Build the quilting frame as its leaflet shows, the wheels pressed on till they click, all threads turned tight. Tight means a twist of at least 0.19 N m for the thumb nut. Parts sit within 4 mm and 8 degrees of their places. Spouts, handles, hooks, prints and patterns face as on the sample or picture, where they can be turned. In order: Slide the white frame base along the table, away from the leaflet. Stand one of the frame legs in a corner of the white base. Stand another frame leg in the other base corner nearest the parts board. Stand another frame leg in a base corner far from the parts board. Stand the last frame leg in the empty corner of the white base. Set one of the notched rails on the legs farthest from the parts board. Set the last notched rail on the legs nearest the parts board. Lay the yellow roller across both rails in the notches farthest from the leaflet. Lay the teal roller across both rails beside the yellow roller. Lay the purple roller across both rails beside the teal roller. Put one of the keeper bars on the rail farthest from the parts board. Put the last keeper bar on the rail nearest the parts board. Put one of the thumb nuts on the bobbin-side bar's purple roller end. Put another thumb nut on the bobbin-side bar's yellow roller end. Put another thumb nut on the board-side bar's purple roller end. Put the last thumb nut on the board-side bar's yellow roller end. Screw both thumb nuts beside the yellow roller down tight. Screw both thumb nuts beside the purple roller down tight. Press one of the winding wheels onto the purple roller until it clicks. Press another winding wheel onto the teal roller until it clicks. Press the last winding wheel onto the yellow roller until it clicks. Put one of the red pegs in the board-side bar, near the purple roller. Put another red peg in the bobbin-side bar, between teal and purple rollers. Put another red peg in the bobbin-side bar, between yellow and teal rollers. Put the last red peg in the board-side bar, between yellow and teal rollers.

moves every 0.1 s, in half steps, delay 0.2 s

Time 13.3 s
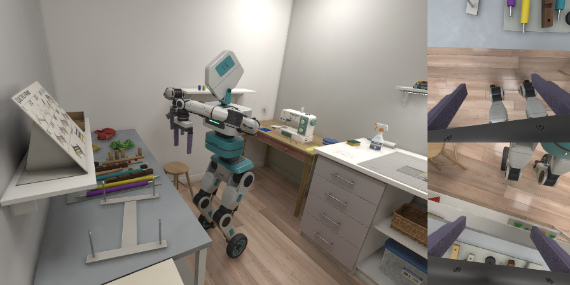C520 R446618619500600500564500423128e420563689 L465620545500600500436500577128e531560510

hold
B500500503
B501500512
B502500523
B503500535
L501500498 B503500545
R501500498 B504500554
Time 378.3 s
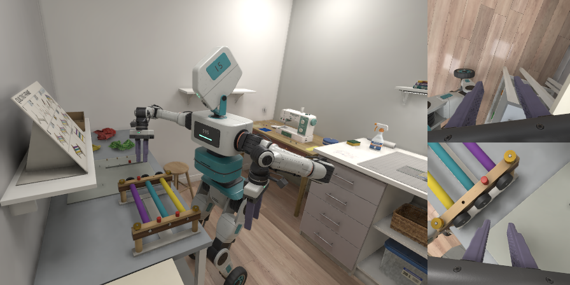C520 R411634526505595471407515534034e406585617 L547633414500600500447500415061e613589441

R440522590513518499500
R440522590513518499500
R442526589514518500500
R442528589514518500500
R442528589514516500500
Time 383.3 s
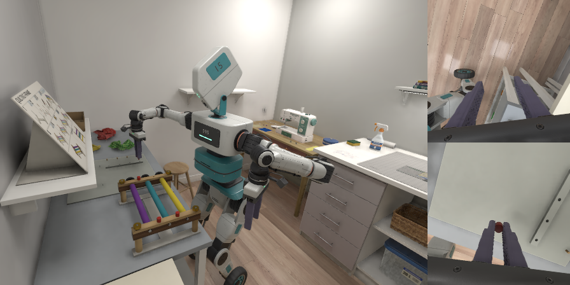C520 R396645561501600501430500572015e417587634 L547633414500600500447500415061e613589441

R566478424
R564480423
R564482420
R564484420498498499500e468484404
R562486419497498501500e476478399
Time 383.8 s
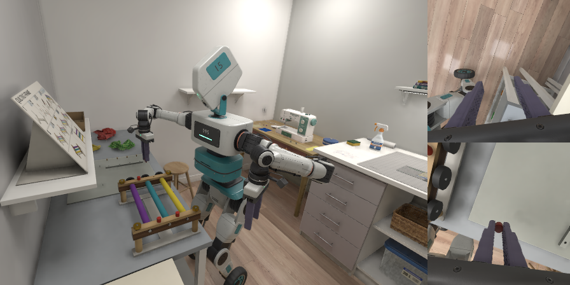C520 R414639540501600502430500571015e405584615 L547633414500600500447500415061e613589441

R559490419
R554494420
R546500425
R533506437
R519510455499498502500
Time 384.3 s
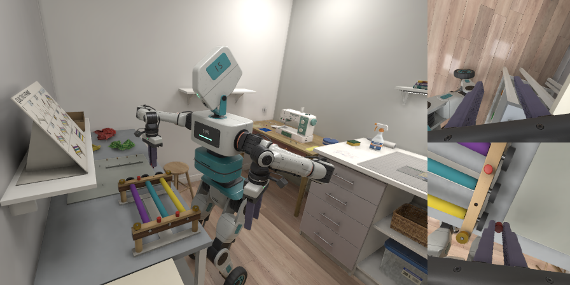C520 R430636518501600501429500571015e398580587 L547633414500600500447500415061e613589441

R508508477
hold
R500500500
hold
hold
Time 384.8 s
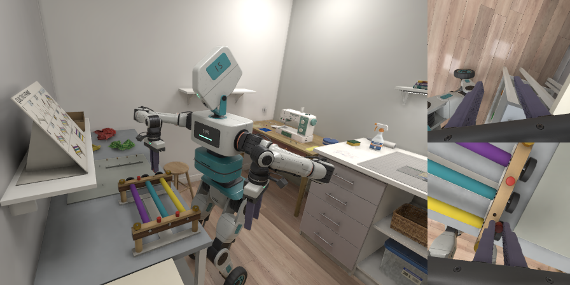C520 R434638510500600501429500570015e399580575 L547633414500600500447500415061e613589441

hold
R499500502
hold
R499500502
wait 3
R498504489
R497506479
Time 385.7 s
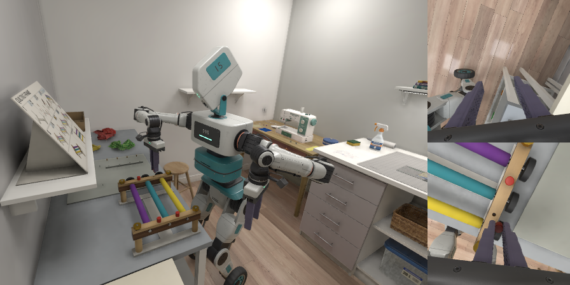C520 R434638510500600501429500570015e398580575 L547633414500600500447500415061e613589441

R498506477498500499500
R499504480
R498508489
R501514496
R501516498
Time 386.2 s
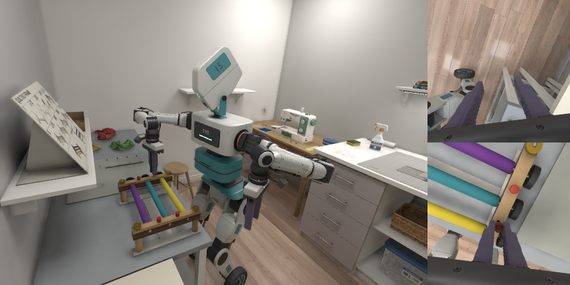C520 R433639505501600500429500570015e399581572 L547633414500600500447500415061e613589441

R500516500
R500520500
R502526501
R502526501
hold
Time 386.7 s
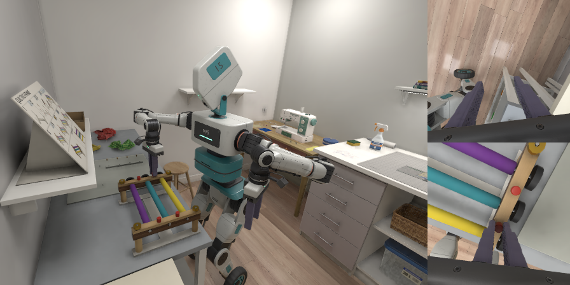C520 R433642505500600500429500570015e399582571 L547633414500600500447500415061e613589441

hold
R502528501
R500534500
R500536500
R500536500
R502534501
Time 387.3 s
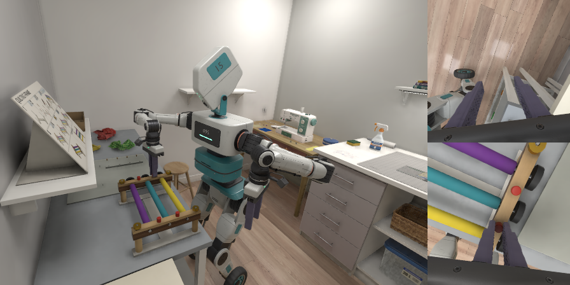C520 R433643505500600499429500570015e399583571 L548633414500600500447500415061e613589441

hold
hold
R502534501
R502538501
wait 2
R502520501
R502504501
R502502501
R502500501
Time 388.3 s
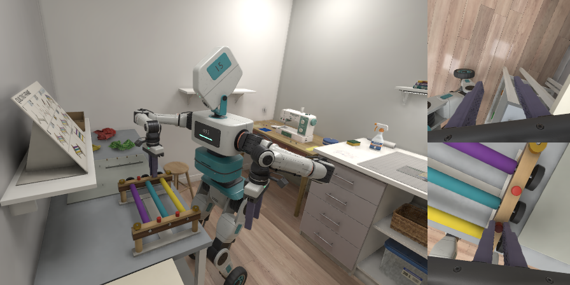C520 R433643505500600500429500570015e399583571 L547633414500600500447500415061e613589441

hold
hold
R502500501500500500519
hold
hold
hold
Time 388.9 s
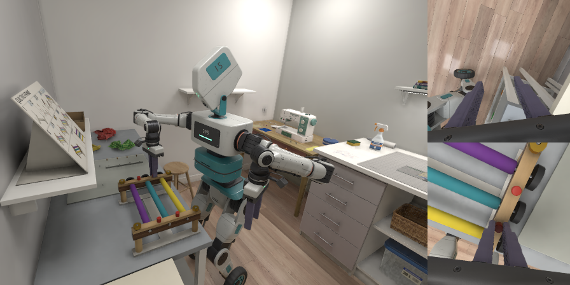C520 R433643505500600500429500570015e399583571 L547633414500600500447500415061e613589441

hold
hold
R496478502500500500536
R494454508
R489444534
R482448563502500501500
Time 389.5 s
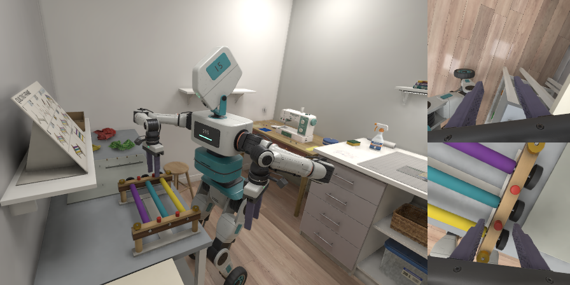C520 R433640505500600500429500570066e399582572 L547633414500600500447500415061e613589441

R480462580
R480474588e503492589
R482478584e507494589
R486478575e510498582
R489480560501500498500e512498564
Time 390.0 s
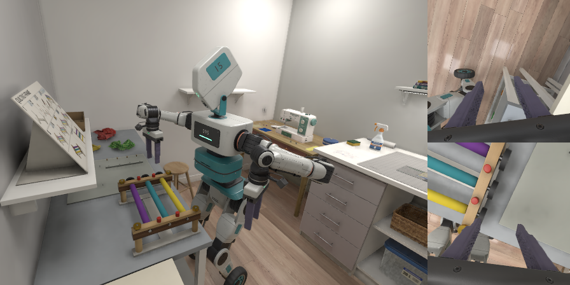C520 R428629524500600500429500570070e399578589 L547633414500600500447500415061e613589441

R491484542
R495490521
hold
R500500500
hold
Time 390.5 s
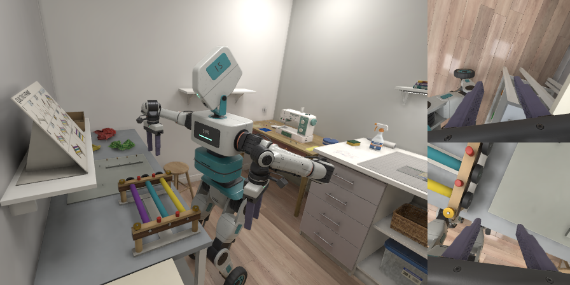C520 R426624536500600500429500570070e401577604 L547633414500600500447500415061e613589441

hold
hold
hold
hold
hold
